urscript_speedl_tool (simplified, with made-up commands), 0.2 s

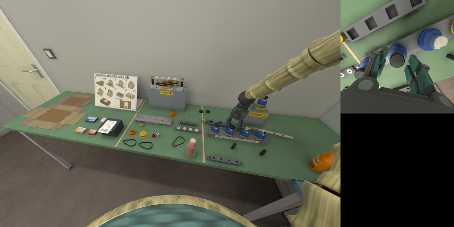R 445 589 560, 0 100 0, 62 0 -79, 54. Base. Camera 1575, 0 65 76, 100 0 0

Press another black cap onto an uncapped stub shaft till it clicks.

speedl(in_tool([0.011, -0.033, -0.075, 0.00, 0.00, 0.04]), a=5)
rq_move(133)
set_base([0.000, 0.000, 0.00])
